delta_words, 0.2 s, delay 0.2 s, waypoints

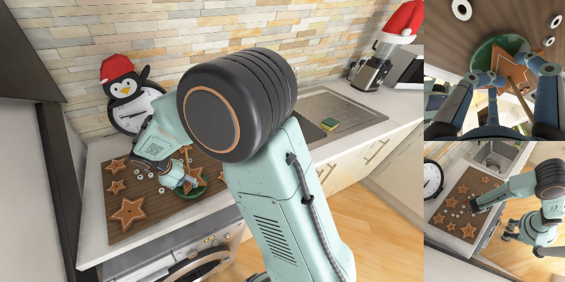R -112 572 385, 25 94 25, 65 -35 68, 56, tips 0 13 127, 42 20 147, -44 20 147. Base. Camera 1539, 0 68 74, 100 0 0

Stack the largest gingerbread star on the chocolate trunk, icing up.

R left 1 tipaway 0 open 24t500500497i515509499m485509499 B500500500
